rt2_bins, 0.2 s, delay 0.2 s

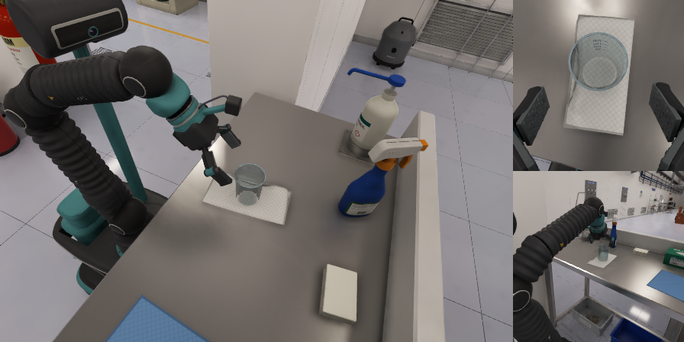R 416 50 991, 59 17 -79, 27 -96 0, 96. Camera 573 -294 1410, -19 63 -76, 92 38 9

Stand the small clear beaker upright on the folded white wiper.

1 128 128 128 128 128 128 0
